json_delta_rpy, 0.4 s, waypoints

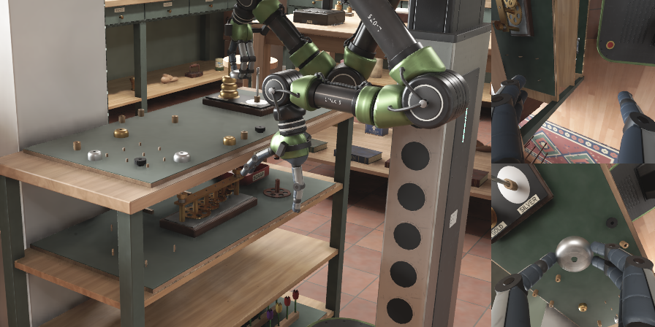R 509 -136 163, 0 1 -100, -86 51 1, 47, tips 0 -32 145, 12 33 146, -12 33 146. L 175 216 -8, 39 -2 -92, -92 5 -39, 126, tips 0 75 145, 12 -74 147, -12 -74 147. Base. Camera -638 1573 565, 52 -80 -31, -83 -55 3

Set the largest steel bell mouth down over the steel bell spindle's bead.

{"right": {"position": {"x": 42.1, "y": -163.5, "z": 10.2}, "rotation": {"roll": -0.4, "pitch": -0.2, "yaw": -0.1}, "grip": 0.26, "thumb": {"thumb_x": 0.0, "thumb_y": 7.6, "thumb_z": -1.6}, "index": {"index_x": 0.0, "index_y": -6.0, "index_z": -0.8}, "middle": {"middle_x": 0.0, "middle_y": -5.2, "middle_z": -0.8}}, "left": {"position": {"x": 0.2, "y": -0.3, "z": 0.0}}, "base": {"forward": -0.1, "left": 0.0, "turn_left": 0.0}}
